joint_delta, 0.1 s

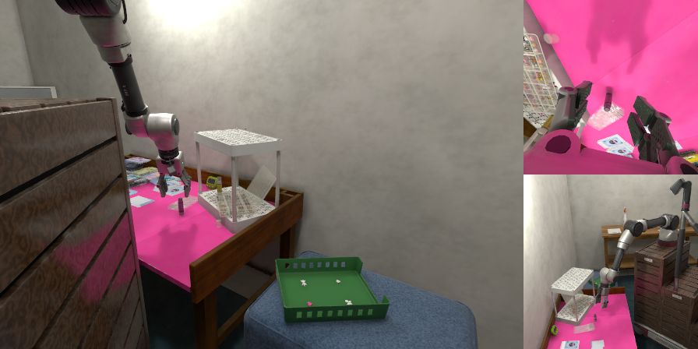R joints -81 81 72 1 11 0, 437 605 126, 4 28 -96, -99 16 0, 70. Camera 557 -376 477, 19 94 -29, 98 -19 1

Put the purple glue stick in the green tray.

R500505491500505500500
